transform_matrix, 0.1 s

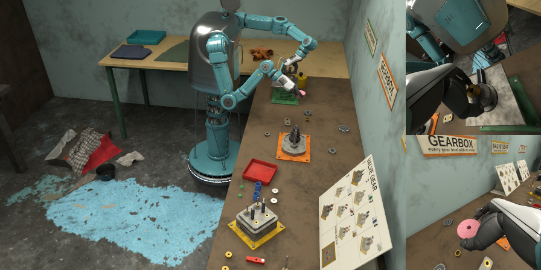R 518 -302 195, 63 31 -71, 43 -90 -1, 34, tips 15 13 125, 14 79 125, 6 45 62. L 453 -7 153, 1 0 -100, 92 39 1, 13, tips 17 -27 106, 17 -66 108, 6 -43 67. Base. Camera 458 -1973 1086, -23 78 -58, 97 24 -5
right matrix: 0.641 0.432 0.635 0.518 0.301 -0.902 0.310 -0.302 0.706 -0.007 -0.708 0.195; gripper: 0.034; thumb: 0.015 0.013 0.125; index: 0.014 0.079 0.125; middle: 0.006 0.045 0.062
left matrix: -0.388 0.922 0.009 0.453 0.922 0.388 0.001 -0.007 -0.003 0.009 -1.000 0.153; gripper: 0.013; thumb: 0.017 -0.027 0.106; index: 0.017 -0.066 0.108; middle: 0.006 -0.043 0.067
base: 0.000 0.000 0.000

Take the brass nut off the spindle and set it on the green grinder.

right matrix: 0.641 0.431 0.635 0.517 0.301 -0.902 0.309 -0.302 0.706 -0.007 -0.708 0.195; gripper: 0.019; thumb: 0.017 0.032 0.122; index: 0.017 0.059 0.121; middle: 0.006 0.045 0.063
left matrix: -0.792 0.611 0.006 0.452 0.611 0.792 -0.002 -0.006 -0.006 0.002 -1.000 0.153; gripper: 0.000; thumb: 0.018 -0.034 0.104; index: 0.019 -0.057 0.104; middle: 0.006 -0.044 0.064
